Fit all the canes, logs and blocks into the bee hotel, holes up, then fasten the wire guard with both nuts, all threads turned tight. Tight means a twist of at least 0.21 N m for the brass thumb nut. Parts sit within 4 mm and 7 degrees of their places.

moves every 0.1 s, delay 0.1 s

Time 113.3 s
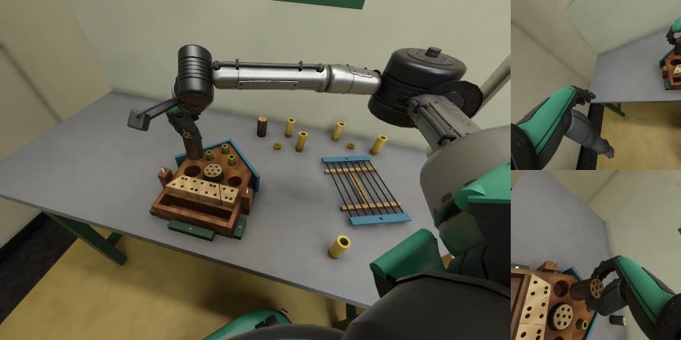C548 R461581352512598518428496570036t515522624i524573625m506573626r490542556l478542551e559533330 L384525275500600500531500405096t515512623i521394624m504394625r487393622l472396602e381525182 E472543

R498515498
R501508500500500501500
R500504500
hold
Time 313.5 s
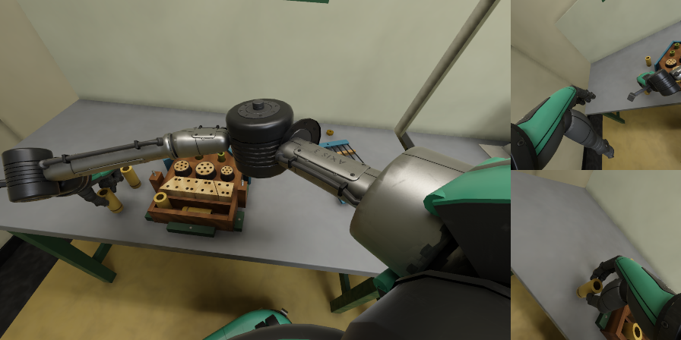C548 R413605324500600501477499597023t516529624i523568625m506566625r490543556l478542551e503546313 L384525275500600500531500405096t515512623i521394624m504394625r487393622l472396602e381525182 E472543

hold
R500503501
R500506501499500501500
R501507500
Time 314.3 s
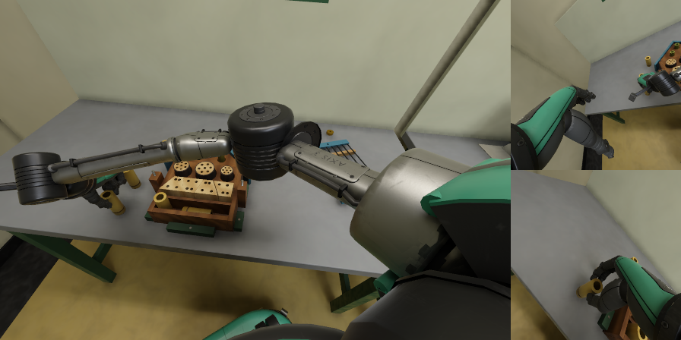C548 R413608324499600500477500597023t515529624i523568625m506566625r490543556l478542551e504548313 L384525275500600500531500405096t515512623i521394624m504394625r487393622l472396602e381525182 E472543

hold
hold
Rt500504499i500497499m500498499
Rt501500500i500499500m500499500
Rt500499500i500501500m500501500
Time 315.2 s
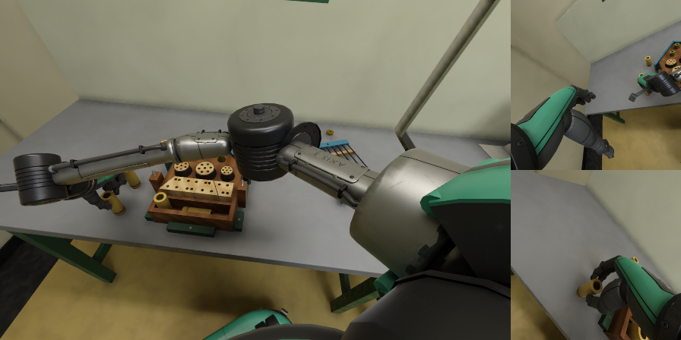C548 R413608324499600500477500597028t516526624i524570625m506569625r490543556l478542551e504548313 L384525275500600500531500405096t515512623i521394624m504394625r487393622l472396602e381525182 E472543

Rt500488500i500510500m500511500r500497504
Ri500507500r500498506l501498506
hold
Rl500500503
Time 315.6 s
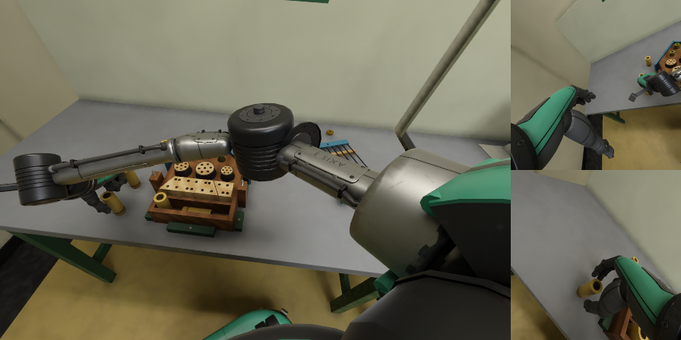C548 R413608324499600500477500597050t515515624i524580625m506579625r490540561l479540556e504548313 L384525275500600500531500405096t515512623i521394624m504394625r487393622l472396602e381525182 E472543

Rr500500502l500500502
Rr500500502l500500502
Rr500500502
Rr500500502
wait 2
R500493500
R500484500
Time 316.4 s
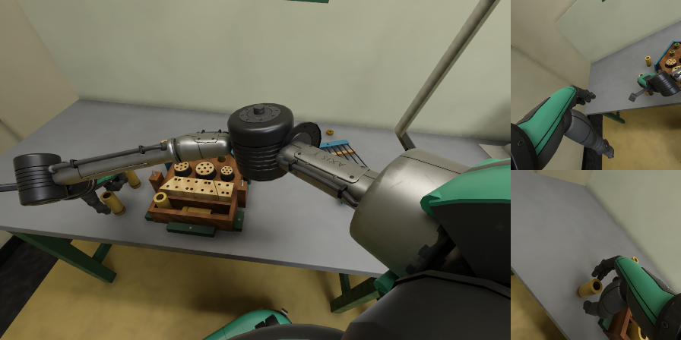C548 R413608324499600500477500597051t515514624i524580625m506580625r490540566l478539559e504548313 L384525275500600500531500405096t515512623i521394624m504394625r487393622l472396602e381525182 E472543

R500469500
R501458500
R500455499
R500462499500500499500e498480502
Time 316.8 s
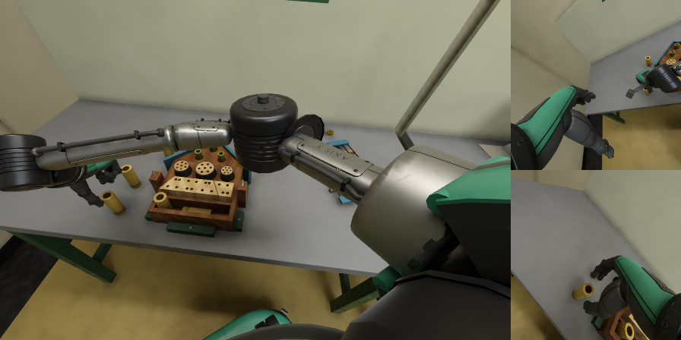C548 R413597324499600500477499597051t515514624i524580625m506580625r490540566l478539559e504544314 L384525275500600500531500405096t515512623i521394624m504394625r487393622l472396602e381525182 E472543

R500473499
R500483500
R500492500
hold
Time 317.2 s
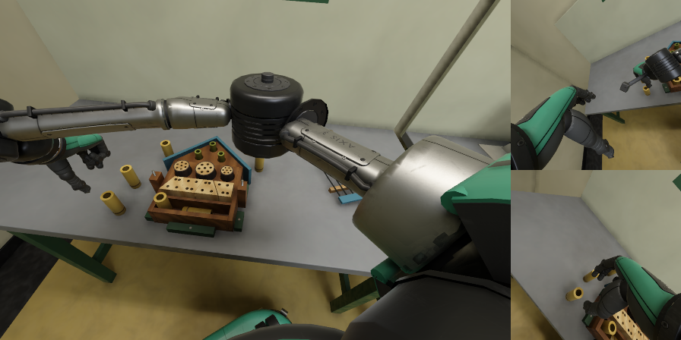C548 R413585324500600500477500597051t515514624i524580625m506580625r490540566l478539559e504538315 L384525275500600500531500405096t515512623i521394624m504394625r487393622l472396602e381525182 E472543

hold
hold
R500507500t500501500
R499514500500499500500t500506500i500497500m500497500r500500499
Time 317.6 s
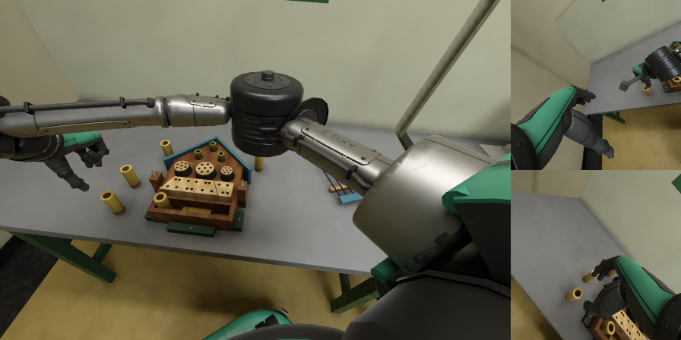C548 R413585324500600500477500597051t515514624i524580625m506580625r490540566l478539559e504537315 L384525275500600500531500405096t515512623i521394624m504394625r487393622l472396602e381525182 E472543

R499523500t500502500i500498500m500498500r500500501
R498527500t500502500r500500501
R499523500t500506499i500496500m500496499r500500499l501500499
R500514500500500500500t500501500i500499500m500499500r499500500l500500501
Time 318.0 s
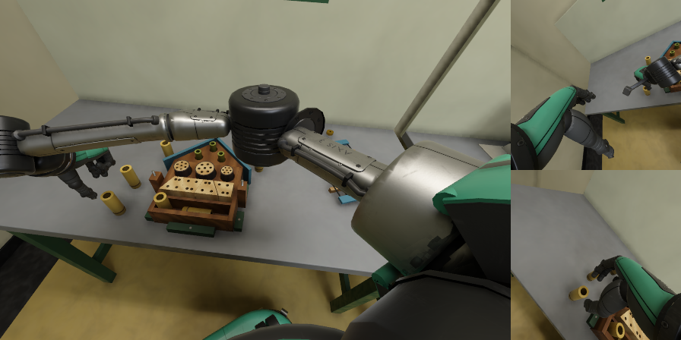C548 R413594324500600500476500597046t516517624i524578625m506578625r490540566l478539559e504542314 L384525275500600500531500405096t515512623i521394624m504394625r487393622l472396602e381525182 E472543

R501506500t500505500i500497500m500497500r500500499l501500500
R501503500t499498500i500501500m500500501r500500501l500500501
R500501500
R500501500i500501500m500501500
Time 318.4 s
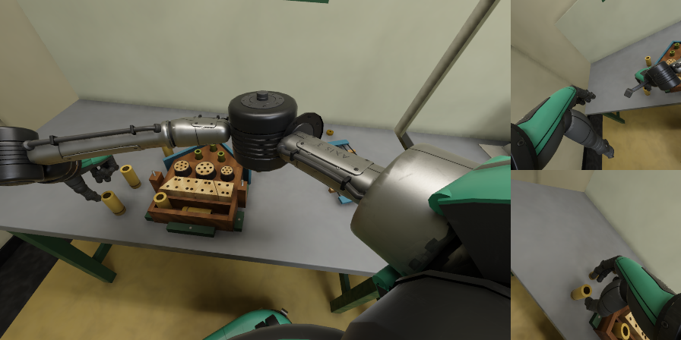C548 R413597324500600500476500597041t515520624i524576625m506576626r490540566l479539559e504544314 L384525275500600500531500405096t515512623i521394624m504394625r487393622l472396602e381525182 E472543

hold
hold
hold
R500505500t500502500i500499500m500499500
R500511501t501507499i500497499m500496499r500500498l500500498
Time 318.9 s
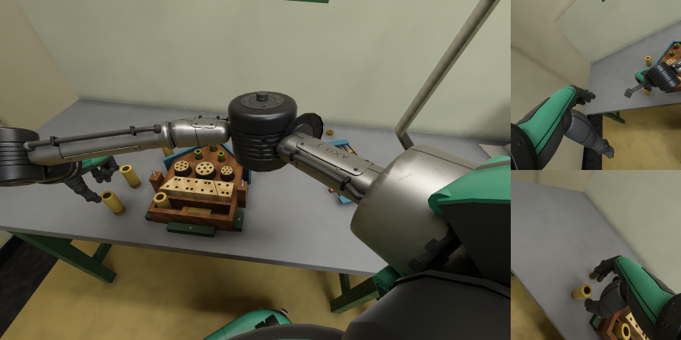C548 R413597324500600500476500597043t515518624i524576625m506576625r490540566l479539560e504544314 L384525275500600500531500405096t515512623i521394624m504394625r487393622l472396602e381525182 E472543

R500516501t500503500i500496500m500496500r500500499l500499500e499504499
R501517501t500503500i500498500m500498500l501500500
R501513500t500499501m500499501r500500501l500500501
R501509500
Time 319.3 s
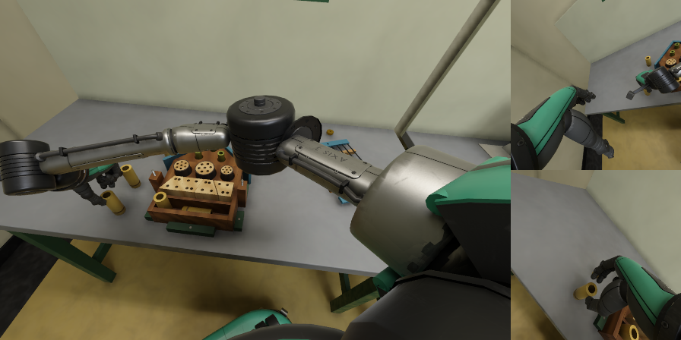C548 R413604324500600500476500597035t515522624i524573625m506573625r490540565l479539559e504545313 L384525275500600500531500405096t515512623i521394624m504394625r487393622l472396602e381525182 E472543

R500504500t500505499i500497500m500496499r500500499l500500499
Rt500502500i500499500m500498499r500500501l501500500
Rt500503499m500498499r499500500
Rt500506499i499498499m500497499r500500498l500500498
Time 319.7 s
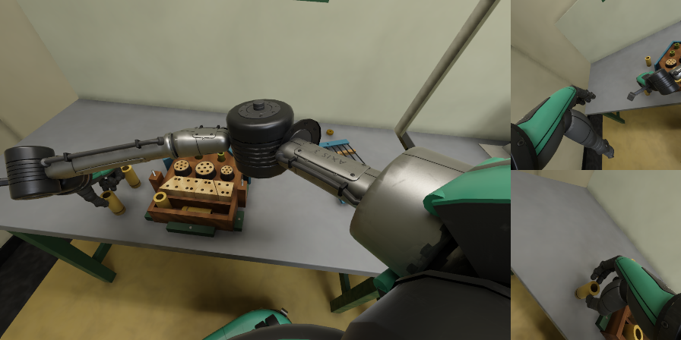C548 R413605324500600500476500597031t515525624i524571625m506570625r490540566l479539559e503547313 L384525275500600500531500405096t515512623i521394624m504394625r487393622l472396602e381525182 E472543

Rt500503500i500496500m500496500r500501500l500500501
Rm500497501r500500501l500500501
Rt500496501m500502501
Rt500499500i500501500m500501500
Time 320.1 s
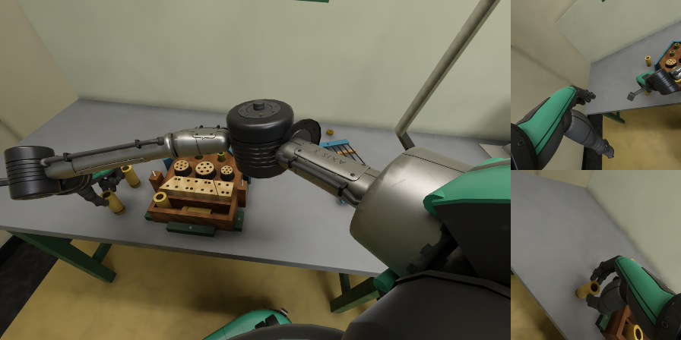C548 R413605324500600500476500597026t515527624i524568625m506567625r490540566l479539560e503547313 L384525275500600500531500405096t515512623i521394624m504394625r487393622l472396602e381525182 E472543

Rt500504499i500499500m500498499r500500499l500500499
Rt501510498i499496499m500494498r500500497l501500497
Rt500500501i500499500m500499500r501500500l501500500
Rt500499500r500500501l500500501
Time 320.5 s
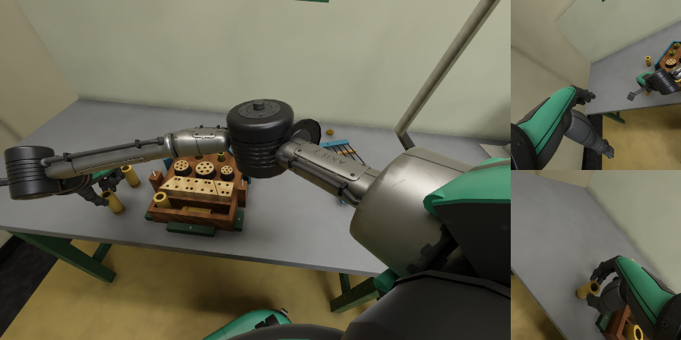C548 R413605324500600500476500597024t515528624i524568625m506567625r490540565l479539558e504547313 L384525275500600500531500405096t515512623i521394624m504394625r487393622l472396602e381525182 E472543

Rt500505499i500498500m500498500r500501500l500501500
Rt501512497i499495499m500495499r500500497l500500497
Rt501513497i499494499m500494498l501500497
Rt501513497i499493499m500493498r500500497l501500498
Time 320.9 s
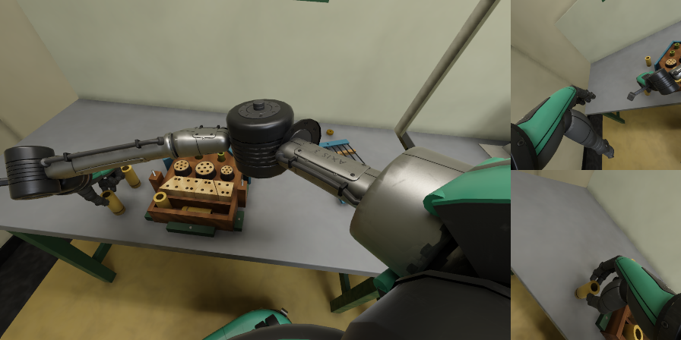C548 R413605324500600500476500597023t515529624i524567625m506567625r490540564l479539557e504547313 L384525275500600500531500405096t515512623i521394624m504394625r487393622l472396602e381525182 E472543

Rr500500497l501501498
Ri499493498l500500498
Rt500511497m500494498r500500497l500500498
Rt500510497i499495498m500495498l500500498
